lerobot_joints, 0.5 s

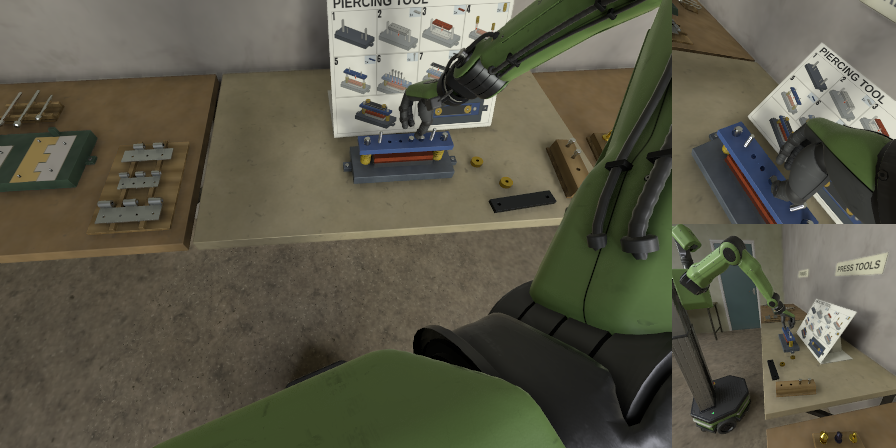R joints -51 135 97 -4 132, 555 -388 126, 0 -1 -100, 100 7 0, 23, tips 15 28 124, 24 66 125, 7 66 125, -10 40 66. Torso joints 726. Base. Camera 113 -25 616, 48 -19 -86, -37 -93 0
{"j1.pos": -51.4, "j2.pos": 135.0, "j3.pos": 96.7, "j4.pos": -4.2, "j5.pos": 131.7, "grip.pos": 24, "thumb_x.pos": 14.9, "thumb_y.pos": 28.0, "thumb_z.pos": 124.3, "index_x.pos": 23.6, "index_y.pos": 65.6, "index_z.pos": 125.2, "middle_x.pos": 6.7, "middle_y.pos": 65.7, "middle_z.pos": 124.8, "ring_x.pos": -10.0, "ring_y.pos": 40.4, "ring_z.pos": 66.1, "t1.pos": 726.4, "forward.pos": 0.0, "left.pos": 0.0, "turn_left.pos": 0.0}

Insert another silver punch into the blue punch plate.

{"j1.pos": -51.3, "j2.pos": 134.7, "j3.pos": 96.9, "j4.pos": -4.3, "j5.pos": 131.4, "grip.pos": 24, "thumb_x.pos": 14.8, "thumb_y.pos": 28.2, "thumb_z.pos": 124.3, "index_x.pos": 23.7, "index_y.pos": 66.0, "index_z.pos": 124.9, "middle_x.pos": 6.8, "middle_y.pos": 65.8, "middle_z.pos": 124.8, "ring_x.pos": -9.9, "ring_y.pos": 40.3, "ring_z.pos": 65.7, "t1.pos": 784.8, "forward.pos": -0.1, "left.pos": 0.0, "turn_left.pos": 0.0}
